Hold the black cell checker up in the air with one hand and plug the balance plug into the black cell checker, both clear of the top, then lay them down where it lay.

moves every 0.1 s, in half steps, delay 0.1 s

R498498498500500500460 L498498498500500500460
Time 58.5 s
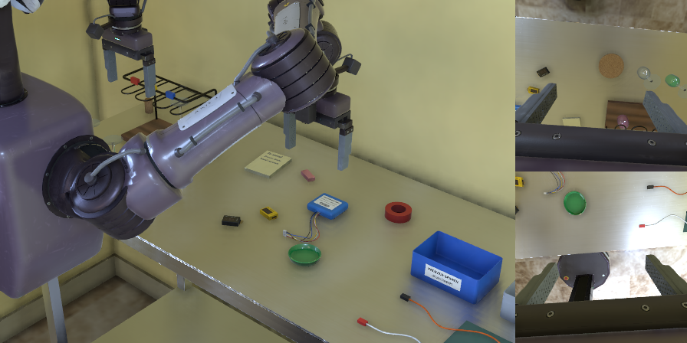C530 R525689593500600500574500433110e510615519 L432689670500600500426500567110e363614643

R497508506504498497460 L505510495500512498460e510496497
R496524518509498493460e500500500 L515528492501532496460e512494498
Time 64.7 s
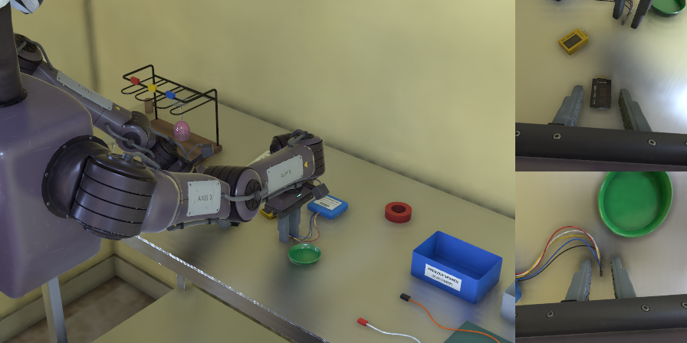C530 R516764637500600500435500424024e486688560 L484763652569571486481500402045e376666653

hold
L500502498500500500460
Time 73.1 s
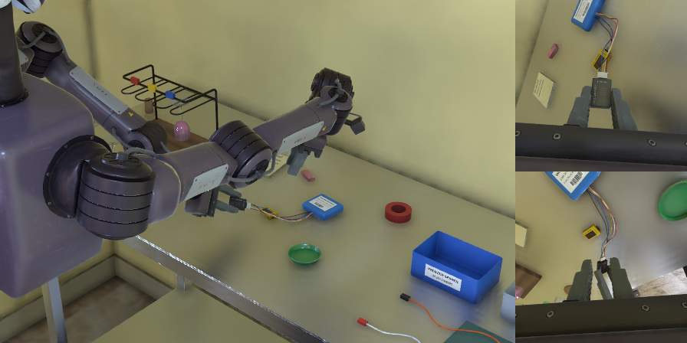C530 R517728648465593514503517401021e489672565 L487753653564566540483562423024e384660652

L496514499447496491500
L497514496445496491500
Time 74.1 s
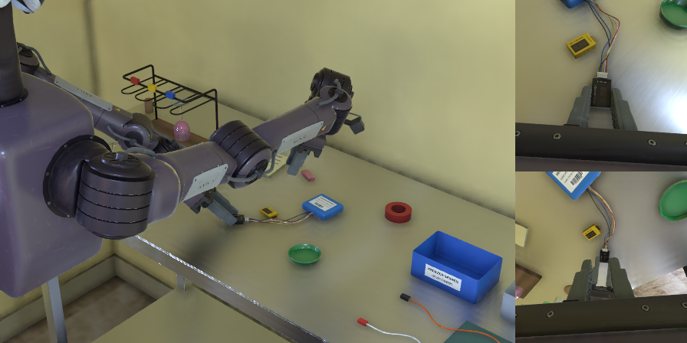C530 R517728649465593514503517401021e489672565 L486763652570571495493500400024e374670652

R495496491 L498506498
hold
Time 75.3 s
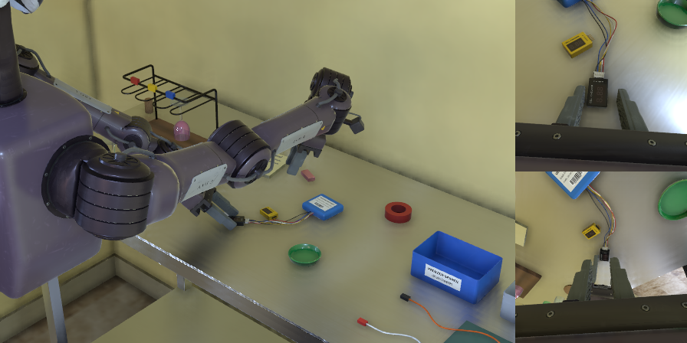C530 R516727648465593515503517401021e489672565 L486763651571570494492500400044e374671652

L491490505
L481474506
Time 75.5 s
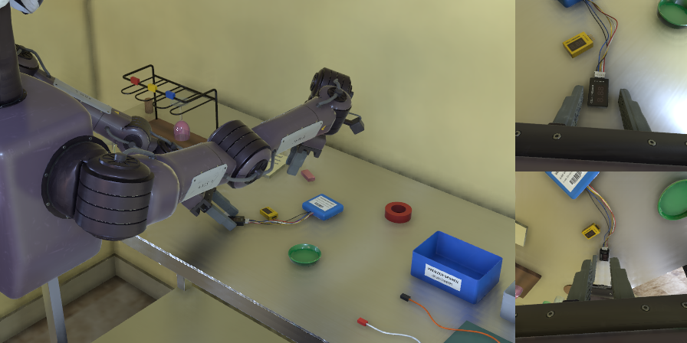C530 R517727648465593514503517401021e489672565 L486763652571570495493500400045e373670652

L476454499
L472442496
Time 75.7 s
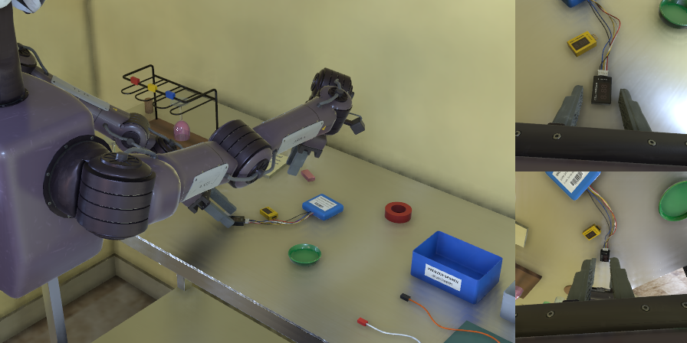C530 R517728649465593514503516401021e489672565 L484759653571571495493500400045e369667653

L476436497
L480438499
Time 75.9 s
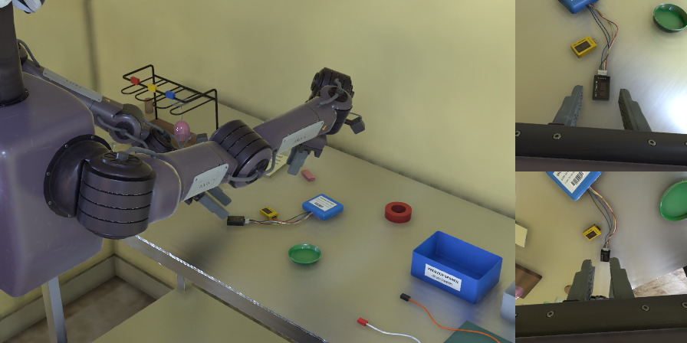C530 R517727649465593514503517401021e489672565 L480753653571570495493500400045e364664654

L486448500e488472502
L490462499500500502500
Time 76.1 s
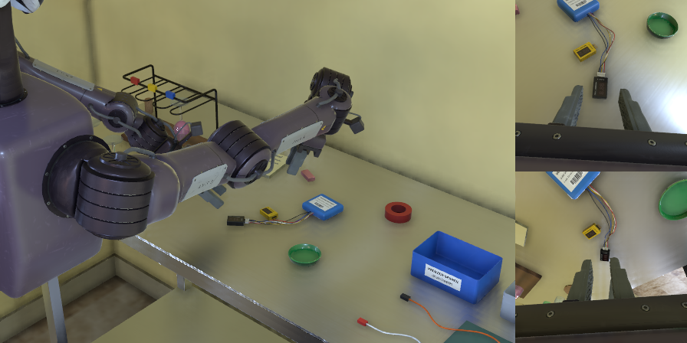C530 R516727648465593514503517401021e489672565 L478746653571570495493500400045e361660654

L494474497
L494482497
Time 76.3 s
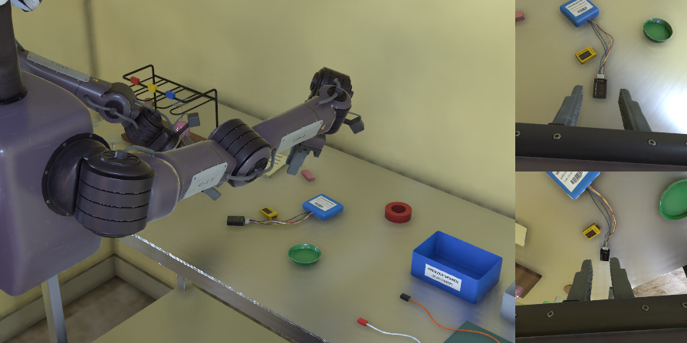C530 R517728649465593514503517401021e489671565 L478743653570571495493500400045e360659654

L497488496
hold
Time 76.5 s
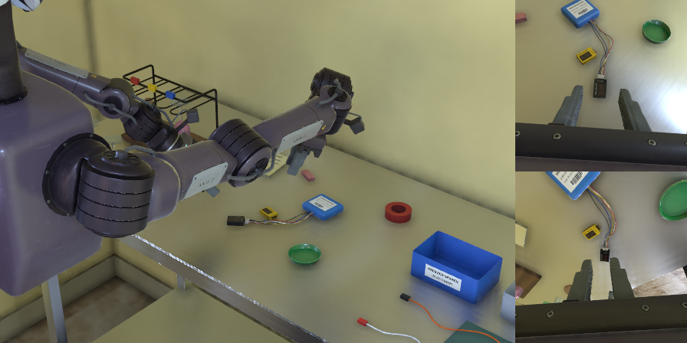C530 R517728649465593514503516401021e489671565 L477741653570571495493500400045e359658654

L500498498
hold
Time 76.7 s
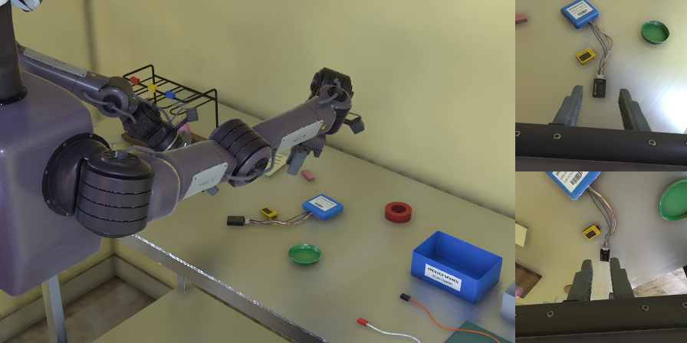C530 R517727649465593514503517401021e489671565 L477741653570571495493500400045e359658654

hold
hold
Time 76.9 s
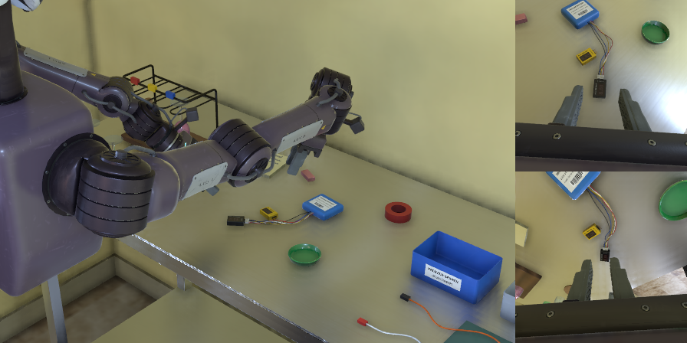C530 R517728649465593514503517401021e489671565 L477741653570571495493500400045e360658654

L501498496
hold
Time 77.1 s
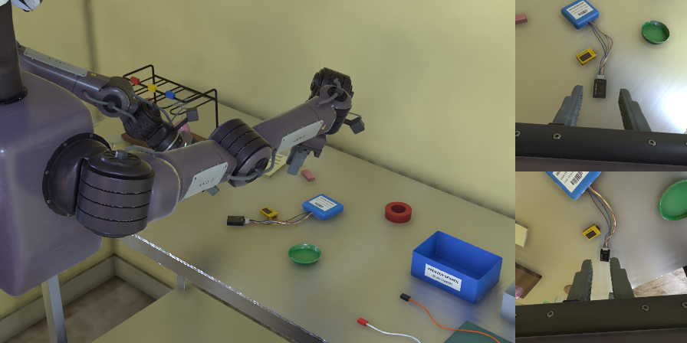C530 R517728649465593514503517401021e489671565 L477741653570571495493500400045e360658654

L501498496
hold
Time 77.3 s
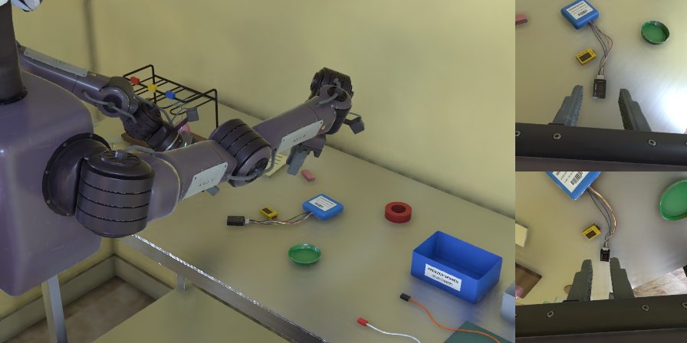C530 R517728649465593514503517401021e489671565 L477741653570571495493500400045e360658654

hold
hold
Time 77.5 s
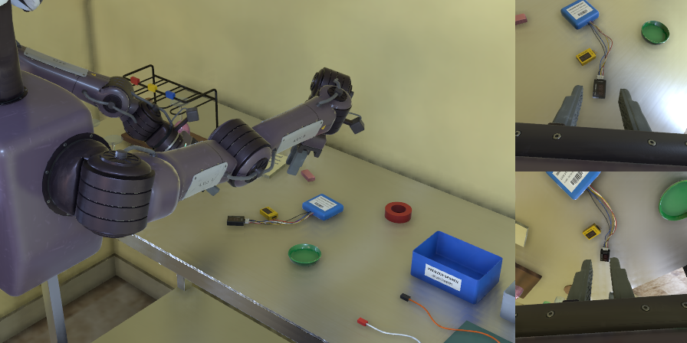C530 R517728649465593514503517401021e489671565 L477741653570571495493500400045e360658654

done
